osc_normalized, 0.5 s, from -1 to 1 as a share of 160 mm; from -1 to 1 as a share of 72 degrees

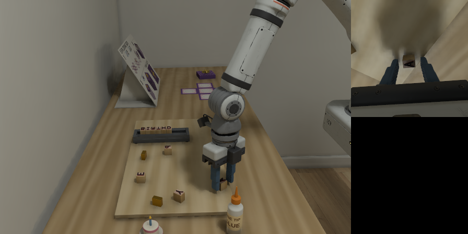R 531 164 38, 0 0 -100, -78 -63 0, 44. Base. Camera 644 884 543, 1 -92 -40, -100 0 -2

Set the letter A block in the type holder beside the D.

[0.000, 0.000, 0.000, 0.000, 0.000, 0.000, 0.71, 0.000, 0.000, 0.000]
